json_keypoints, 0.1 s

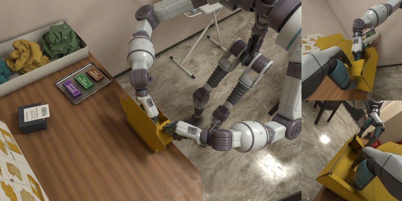R 693 -58 804, 31 1 -95, -1 100 1, 28, tips 21 24 153, 22 91 155, 9 55 93. L 655 89 859, 25 -44 -86, -49 71 -50, 35, tips 21 -20 153, 21 -97 155, 8 -54 93. Base. Camera 1148 366 1895, -43 -38 -82, -76 64 10
{"right": {"points": [656.8, -58.6, 917.8, 693.6, -81.6, 803.3, 693.3, -33.6, 803.7], "thumb": [21.1, 24.4, 152.7], "index": [21.8, 91.0, 154.7], "middle": [8.9, 54.6, 92.7]}, "left": {"points": [624.6, 141.5, 963.1, 641.3, 108.8, 845.6, 668.2, 69.6, 873.2], "thumb": [21.4, -20.2, 153.4], "index": [21.1, -97.0, 154.5], "middle": [8.4, -54.1, 93.0]}, "base": [0.0, 0.0, 0.000]}

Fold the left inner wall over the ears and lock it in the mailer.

{"right": {"points": [657.7, -57.7, 905.1, 693.4, -81.9, 790.6, 693.1, -34.4, 790.4], "thumb": [24.1, 26.1, 152.7], "index": [21.8, 93.4, 154.9], "middle": [8.9, 54.5, 92.3]}, "left": {"points": [627.5, 124.2, 961.7, 646.6, 103.6, 842.6, 668.3, 65.9, 862.2], "thumb": [21.4, -25.4, 153.4], "index": [22.1, -92.0, 154.5], "middle": [8.4, -54.2, 93.4]}}
